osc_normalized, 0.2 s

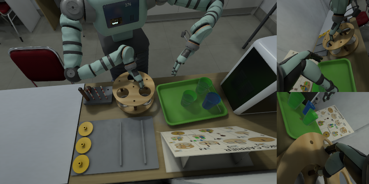R 395 -25 101, 12 -9 -99, 96 26 10, 31, tips 13 18 103, 19 64 104, 6 60 104. L 433 198 204, 0 0 -100, -49 87 0, 81, tips 13 10 103, 18 -89 104, 3 -89 105. Base. Camera 829 -149 756, -51 14 -85, 33 94 -4

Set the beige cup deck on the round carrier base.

[0.004, -0.001, -0.049, 0.000, 0.000, 0.000, 0.59, 0.000, 0.000, 0.000, 0.000, 0.000, 0.000, 0.000, 0.000, 0.000, 0.000, 0.000, 0.000, 0.000, 0.000, 0.000, -1.00, 0.000, 0.000, 0.000, 0.000, 0.000, 0.000, 0.000, 0.000, 0.000, 0.000, 0.000, 0.000]
